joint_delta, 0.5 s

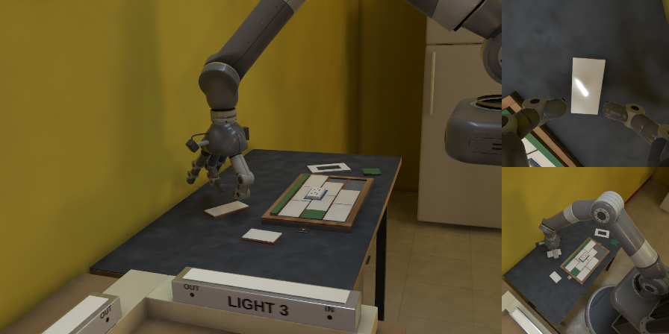R joints -6 48 12 91 -27 49 39, 642 152 44, 0 -1 -100, 89 -45 1, 45, tips 0 -36 158, 30 124 157, 0 33 160, -30 124 157. Torso joints 820. Base. Camera 50 1175 462, 44 -85 -29, -89 -45 -5

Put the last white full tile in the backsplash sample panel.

R491507494491504493520499t500500500i500500500m500500500r500501500 B500500500
